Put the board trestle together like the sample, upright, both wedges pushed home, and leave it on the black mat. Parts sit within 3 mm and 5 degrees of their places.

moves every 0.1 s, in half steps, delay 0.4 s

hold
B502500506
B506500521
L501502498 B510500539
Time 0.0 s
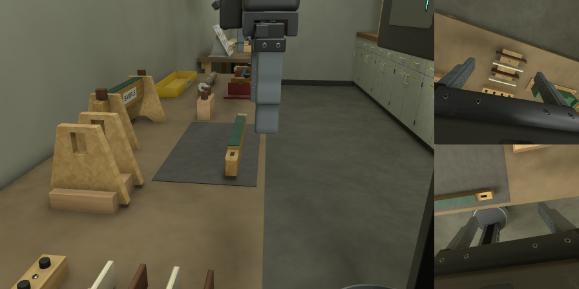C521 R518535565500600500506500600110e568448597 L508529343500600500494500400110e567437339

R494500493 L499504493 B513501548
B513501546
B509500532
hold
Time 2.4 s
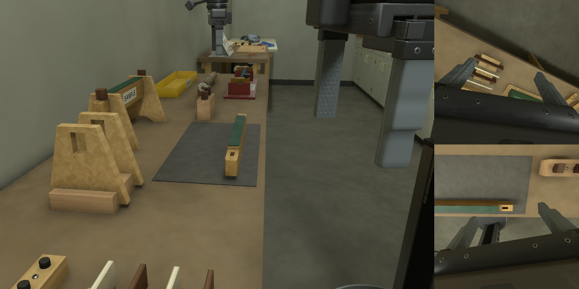C521 R498535545500600500491500600110e542448583 L525528319497600501509501400110e587437326

L537492453504504511500
L542498453506504511500
L544506457506506511500
L544514463508508512500e568532472
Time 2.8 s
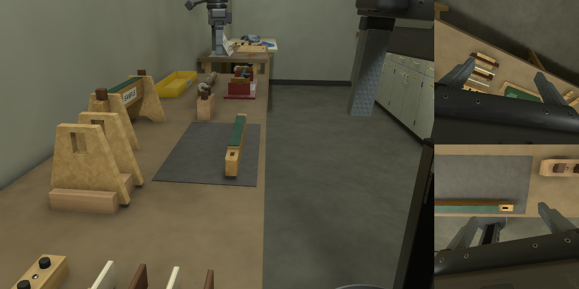C521 R498535544500600500491500600110e542448583 L531525311491600503508504400110e597438321

L540522470508510515500e568540472
L536530479510512516500
L532538488510514516500
L523546498512518517500
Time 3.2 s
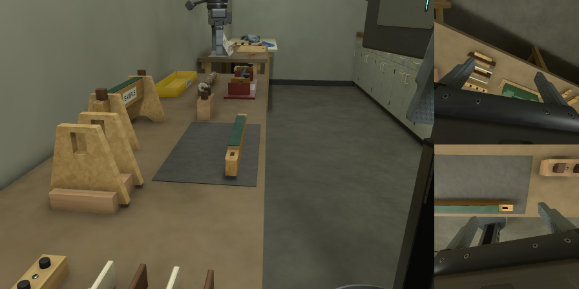C521 R498535544500600500491500600110e542448583 L540526302483598508503508400110e611444314

L512554512513522519500e544584476
L498560528512526521500e534596478
L484562543511528523500e518600484
L471558557513532524500e502596490
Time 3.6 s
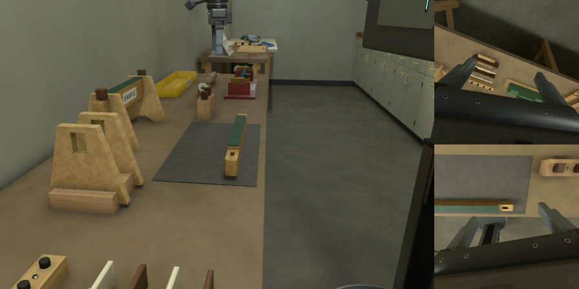C521 R498535544500600500491500600110e542448583 L547535299471594520489517402110e623456309

L455556574512538526500
L441550589509542528500e470600497
L429540601508544530500e454590503
L417526612505548531500e437584513
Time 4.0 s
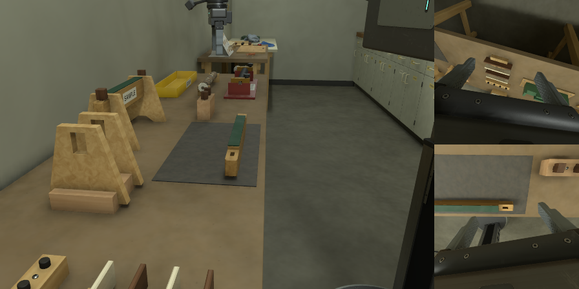C521 R498535544500600500491500600110e542448583 L543547309462586535465522409110e628475305

L410518619501552536500e422576517
L404510621493556539500e412562523
L403502625487558542500e401548527
L398494629480560544500e391534535
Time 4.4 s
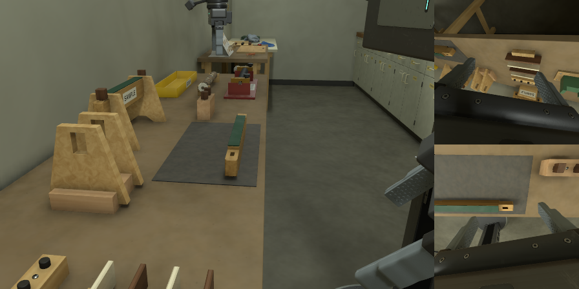C521 R498535544500600500491500600110e542448583 L530554327459576550438517424110e619495306

L392498642473562545500e376526548
L387500653464560545500e364516560
L389494658457558544500e361502572
L397480655453558544500e365484581
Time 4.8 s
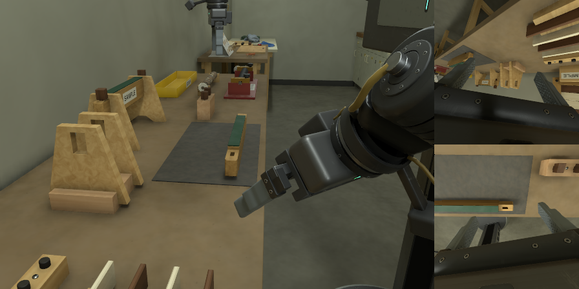C521 R498535544500600500491500600110e542448583 L507555356462570561409485461110e599505312

L405466652449558547500e374466587
L417456645447556548500e385452590
L429458639444556549500e397442593
L449476624445552543500e414440590
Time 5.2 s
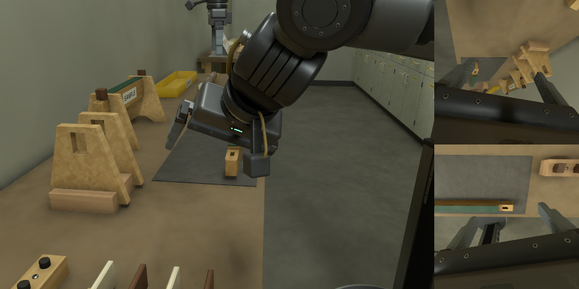C521 R498535544500600500491500600110e542448583 L485553388464576555413452510110e570506326

R500500500 L466494607449546538500e434446580
L478502591454542534500e448450573
L482502577454540534500e456448572
L484498563454536532500e461448566
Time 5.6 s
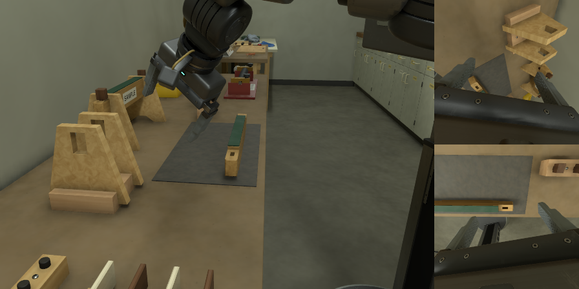C521 R498535544500600500491500600110e542448583 L472547412458581541441442555110e548495345

L486496553458534529500e469452563
L485492546461530526500e477452560
L488492536464526525500e482456553
L489490528467524524500e487458547
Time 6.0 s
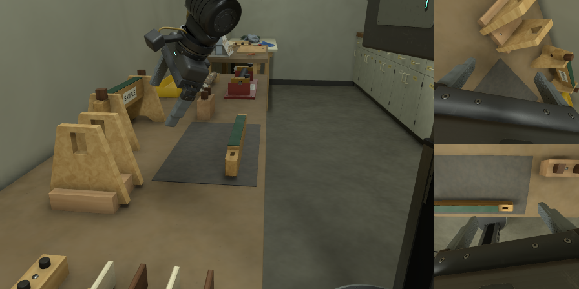C521 R498535544500600500491500600110e542448583 L468547429449582527474456586110e539484360

L490490522470522521500e489464543
L490490517474518519500e490472540
L491490514478514514500e494476532
L493492510482512511500e497478525
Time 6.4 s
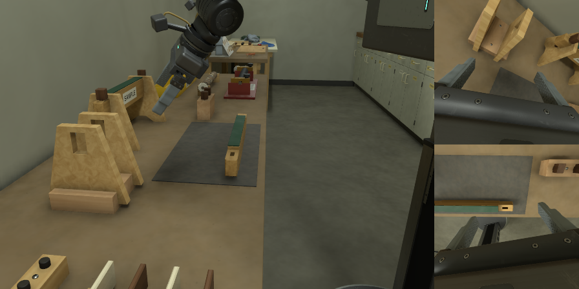C521 R498535545500600500491500600110e542448583 L465546437439577517499478597110e535475371

L495494506485510508500e497484521
L497494505490506507500e497490516
L499496502496502505500
hold
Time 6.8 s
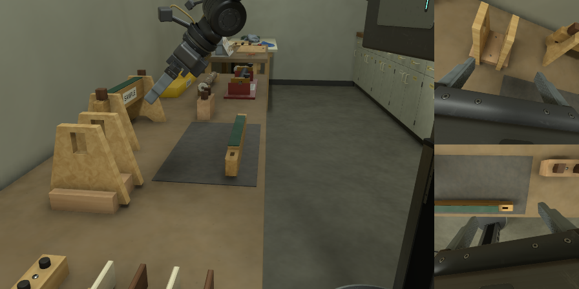C521 R498535544500600500491500600110e542448583 L463544440432572511513496599110e533470378

hold
hold
R502502496500488500500 L497506501500500500493
R505506494500470500495 L493512501500500500484
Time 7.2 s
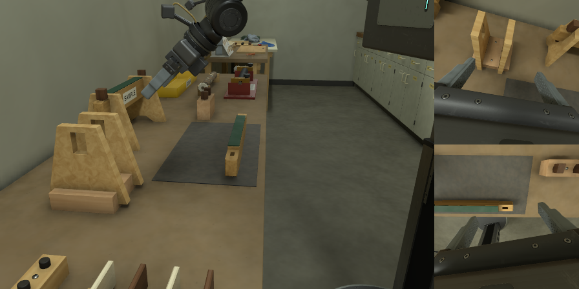C521 R498535544500600500491500600110e542448583 L463543441430571510514500599110e533469380

R508514488500442500500 L491518500
R511520481500420500494 L491520500500500500486
R511524476500402500500e492498488 L493520501
R514524475500392500496e492492483 L491520500500500500491
R514524474500390500500e491502487 L491520500
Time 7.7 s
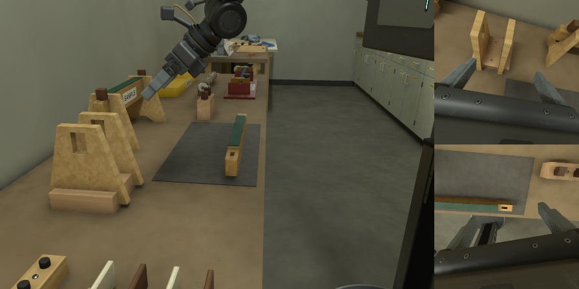C521 R499536544500600500477500597105e542448583 L462545441430571510514500599094e533470381

R516526474499388502496e487520494 L492520503500502500491
R515528476499388502500 L492518503
R514526475500388500496 L490518502500500500491
R514526474500388500500e484518486 L491520500
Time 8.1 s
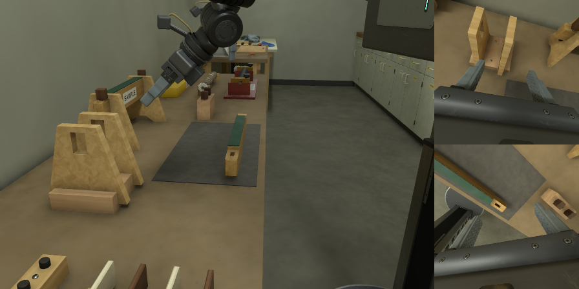C521 R501541539500600500420500560098e540448580 L460549441430571510514500599076e532473382

R514526474500388500496e486522491 L491522500500500500492
R516526474500388500500e487518490 L492518498
R514526475500388500496e486508483 L493514501
R515528476500386500500e486506483 L497508501
